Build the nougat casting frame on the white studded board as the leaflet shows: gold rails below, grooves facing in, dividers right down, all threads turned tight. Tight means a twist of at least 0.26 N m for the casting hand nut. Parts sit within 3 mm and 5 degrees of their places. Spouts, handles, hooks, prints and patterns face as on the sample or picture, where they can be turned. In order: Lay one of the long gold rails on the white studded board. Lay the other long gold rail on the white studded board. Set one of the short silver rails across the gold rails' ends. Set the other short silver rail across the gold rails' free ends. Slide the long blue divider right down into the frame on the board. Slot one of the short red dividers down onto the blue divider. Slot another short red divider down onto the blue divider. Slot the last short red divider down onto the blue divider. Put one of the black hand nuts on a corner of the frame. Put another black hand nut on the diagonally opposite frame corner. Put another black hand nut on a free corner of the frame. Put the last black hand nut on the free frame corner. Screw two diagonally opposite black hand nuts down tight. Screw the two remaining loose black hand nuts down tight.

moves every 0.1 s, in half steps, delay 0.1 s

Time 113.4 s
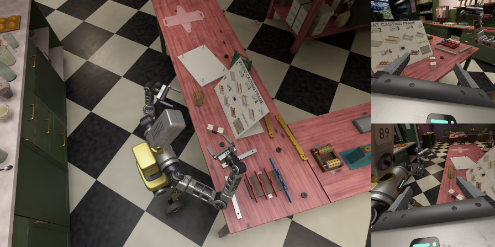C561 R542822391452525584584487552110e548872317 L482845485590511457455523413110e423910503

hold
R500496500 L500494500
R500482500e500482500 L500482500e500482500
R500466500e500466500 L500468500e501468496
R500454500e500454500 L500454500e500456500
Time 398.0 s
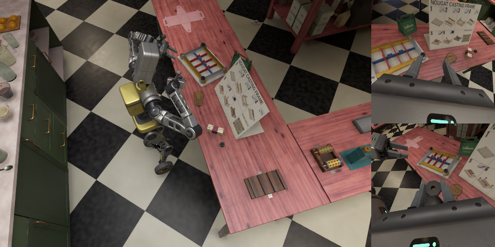C561 R490815512519553583597500478035e515820414 L478823572584553488486500401052e389829625

B500500574
B500500569
B500500563
R501500498 L501500498 B500500556
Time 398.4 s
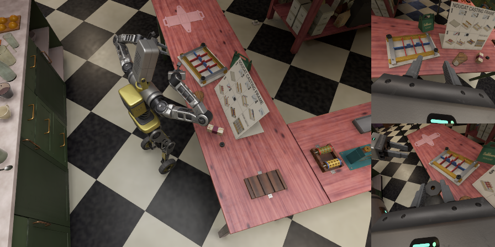C561 R486815527501553585600500498035e530820436 L461823583585553506507500400052e363829616

B500500547
B500500537
B500500527
B500500516
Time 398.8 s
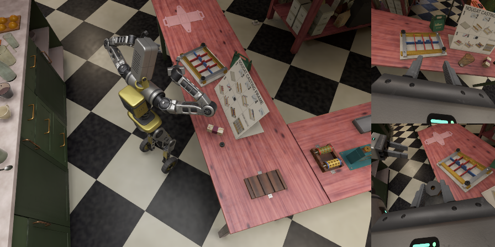C561 R482815535491553584599500510035e537820450 L450823587583553516519500402052e350829609

R501500498 L503500499
hold
hold
hold
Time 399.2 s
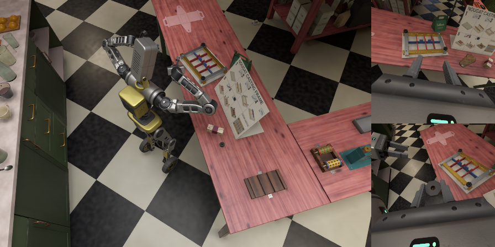C561 R482815535490553584599500511035e537820450 L450823587583553517520500402052e349829609

R500506514
R503514531
R505526552497502500500
R506534568
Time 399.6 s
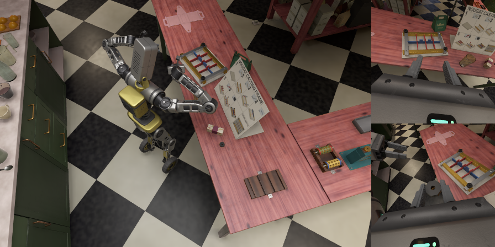C561 R482818541491554584599500511035e538821456 L450823587583553517520500402052e349829609

R506540582498502499500
R509544589498504499500
R509544592
R508544593500504500500
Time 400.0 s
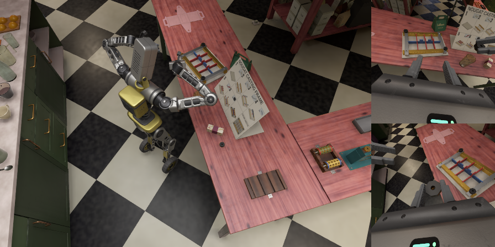C561 R484828560493555583600500509035e540823472 L450823587583553517520500402052e349829609

R508546593
R509546592497502500500e491516565
R509548592497502500500
R509548592498504499500
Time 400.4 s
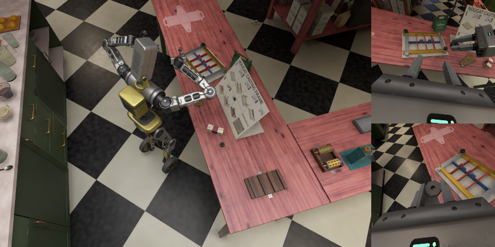C561 R486838580494557582600500507035e538827487 L450823587583553517520500402052e349829609

R509548592498504499500
R510548590
R509550589500504500500
R509552589497504500500
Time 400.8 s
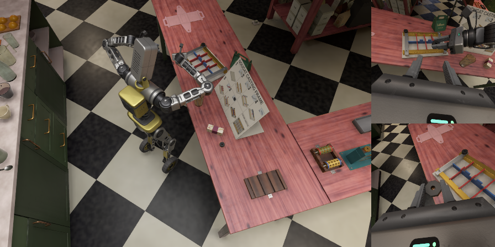C561 R487849599496558581600500505035e533833500 L450823587583553517520500402052e349829609

R509552589
R510552590498502499500
R509552589500504500500
R509552589500504500500
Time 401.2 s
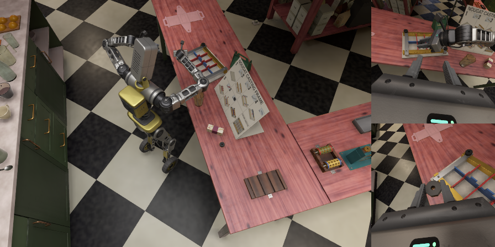C561 R489860619498560580600500503035e526839513 L450823587583553517520500402052e349829609

R510554587497502500500e450514558
R510554587497502500500
R509556585500504500500
R508562576500504500500
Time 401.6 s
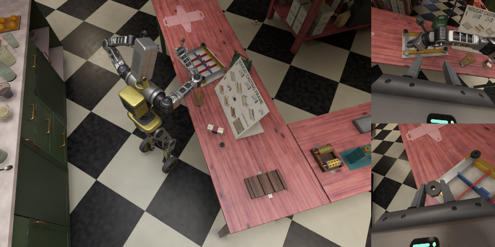C561 R491872637499561579600500501035e514843525 L450823587583553517520500402052e349829609

R505568555
R504566532
R502550514
R502532504
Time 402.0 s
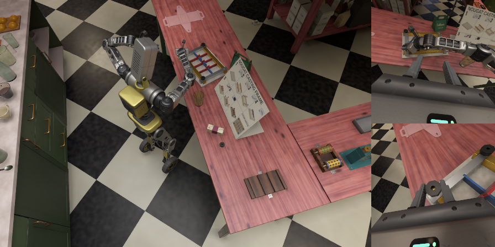C561 R491886645500561579600500500035e504849531 L450823587583553517520500402052e349829609

R502516501
R500508500
hold
hold
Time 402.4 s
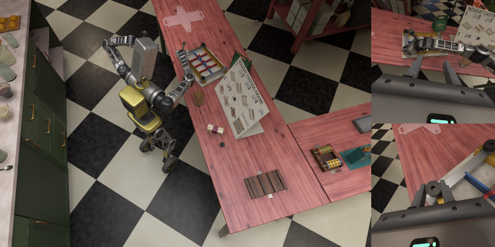C561 R492888645500561579600500500035e504850531 L450823587583553517520500402052e349829609

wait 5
R503502500
R503506500
R503508500498502499500
R500510500
